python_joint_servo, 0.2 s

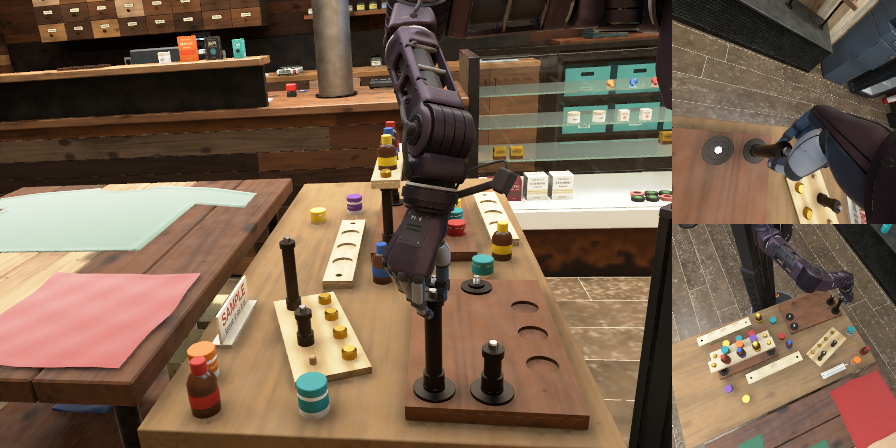R joints 94 33 -123 95 71 -47 59, 508 -106 151, -30 -8 -95, 92 23 -31, 10, tips 14 23 104, 13 53 105, 5 38 52, -8 36 47, -18 35 43. Torso joints 775. Base. Camera 916 335 477, -50 -80 -34, -83 55 -7
arm.servo_j([1.633, 0.571, -2.153, 1.664, 1.240, -0.825, 1.038])
arm.gripper.move(0.010)
arm.move_thumb(0.014, 0.023, 0.104)
arm.move_index(0.013, 0.053, 0.105)
arm.move_middle(0.005, 0.038, 0.052)
arm.move_ring(-0.008, 0.036, 0.047)
arm.move_little(-0.018, 0.035, 0.043)
torso.move(0.775)
base.move(0.000, 0.000, 0.000)

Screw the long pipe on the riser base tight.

arm.servo_j([1.625, 0.571, -2.141, 1.675, 1.201, -0.878, 1.200])
arm.gripper.move(0.000)
arm.move_thumb(0.017, 0.058, 0.086)
arm.move_index(0.020, 0.021, 0.087)
arm.move_little(-0.018, 0.034, 0.043)
